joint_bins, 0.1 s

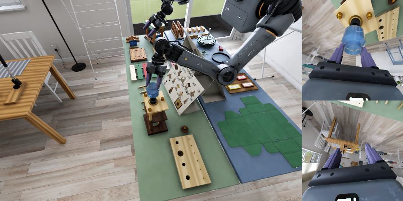R joints 48 54 -46 117 -72 -52 103, 567 -271 467, 71 -3 -71, -25 92 -29, 74. L joints 36 16 -25 89 13 -107 53, 630 271 428, 29 32 -90, -76 65 -1, 53. Torso joints 786. Base. Camera 718 808 974, -9 -62 -78, -98 18 -3

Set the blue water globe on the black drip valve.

128 128 128 128 128 128 128 200 127 128 128 128 128 129 128 115 128 128 128 128
